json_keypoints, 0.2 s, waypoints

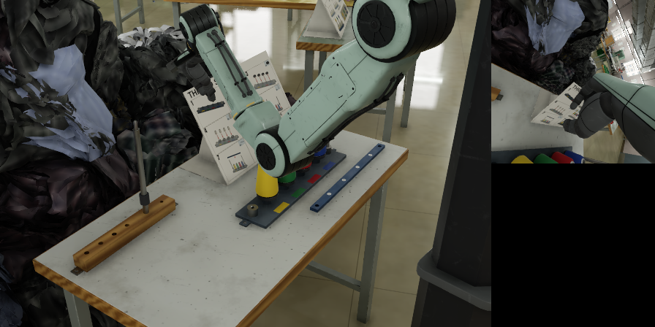R 700 -163 1086, -12 -36 -93, 97 -26 -2, 14, tips 20 33 149, 21 80 150, 8 53 89, -13 48 80. Camera -336 761 1695, 60 -62 -51, -72 -69 -1
{"arm": {"points": [714.1, -120.4, 1197.6, 683.4, -158.8, 1086.8, 716.6, -167.7, 1086.0], "thumb": [19.5, 32.8, 148.6], "index": [20.6, 79.8, 150.1], "middle": [8.2, 52.8, 89.4], "ring": [-13.5, 48.5, 79.5]}}

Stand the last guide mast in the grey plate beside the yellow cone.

{"arm": {"points": [716.4, -81.0, 1206.6, 692.5, -106.7, 1090.6, 725.4, -113.8, 1090.3], "thumb": [19.5, 32.2, 149.1], "index": [20.3, 78.7, 150.1], "middle": [8.1, 52.0, 88.9], "ring": [-13.4, 48.5, 78.8]}}
